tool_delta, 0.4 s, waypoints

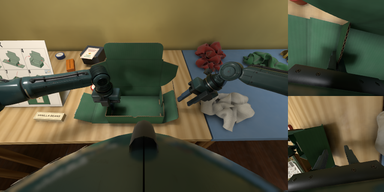R 184 459 331, -53 85 1, 85 53 -1, 50. L -157 515 333, 0 100 1, 100 0 -2, 3. Base. Head 0 52. Camera 530, 0 79 62, 100 0 0

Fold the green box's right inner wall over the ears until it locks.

R501448526506500500500 L498499513500499500498 B500500500 E500499
